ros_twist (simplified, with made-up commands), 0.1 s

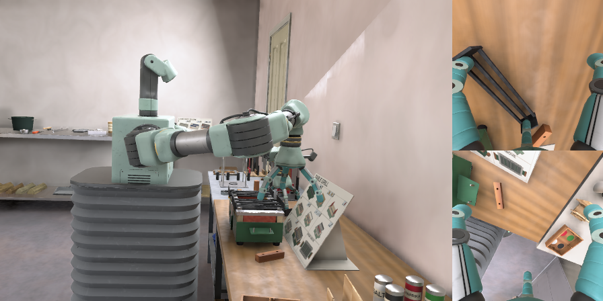R 467 -218 250, 0 1 -100, -5 -100 -1, 142, tips 0 -97 137, 84 49 137, -84 48 137. L 617 494 39, 12 7 -99, 86 49 14, 142, tips 0 100 134, 81 -49 138, -81 -50 138. Base. Camera 205 -1334 517, 7 99 -12, 100 -6 4

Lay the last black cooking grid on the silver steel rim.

right_twist: {linear: {x: 0.000, y: 0.000, z: 0.000}, angular: {x: 0.00, y: 0.00, z: 0.00}}
right_gripper: {position: 0.142}
right_thumb: {thumb_x: 0.000, thumb_y: 0.000, thumb_z: 0.000}
right_index: {index_x: 0.000, index_y: 0.000, index_z: 0.000}
right_middle: {middle_x: 0.000, middle_y: 0.000, middle_z: 0.000}
left_twist: {linear: {x: 0.001, y: -0.008, z: 0.008}, angular: {x: 0.00, y: 0.00, z: 0.00}}
left_gripper: {position: 0.142}
left_thumb: {thumb_x: 0.000, thumb_y: 0.000, thumb_z: 0.000}
left_index: {index_x: 0.010, index_y: -0.001, index_z: -0.008}
left_middle: {middle_x: -0.018, middle_y: 0.001, middle_z: -0.018}
cmd_vel: {linear: {x: 0.000, y: 0.000}, angular: {z: 0.00}}
